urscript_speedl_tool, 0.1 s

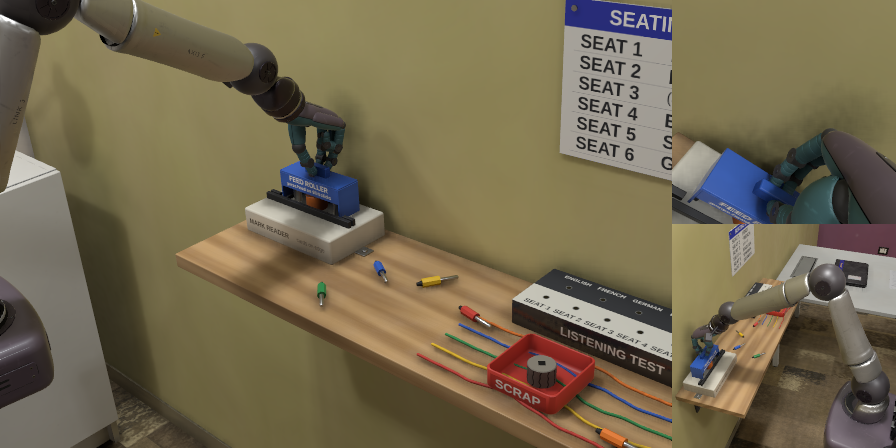R -75 584 1371, 3 100 2, 73 -3 68, 6, tips 16 36 124, 25 56 125, 7 57 125, -10 43 56, -22 42 51. Base. Camera 701, -3 45 89, 100 8 0

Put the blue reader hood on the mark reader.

speedl(in_tool([0.000, -0.002, 0.009, 0.00, 0.00, 0.00]), a=5)
rq_move(255)
set_thumb([-0.020, -0.001, 0.004])
set_index([0.000, 0.000, 0.000])
set_middle([0.000, 0.000, 0.000])
set_ring([0.000, 0.000, 0.000])
set_little([0.000, 0.000, 0.000])
set_base([0.000, 0.000, 0.00])
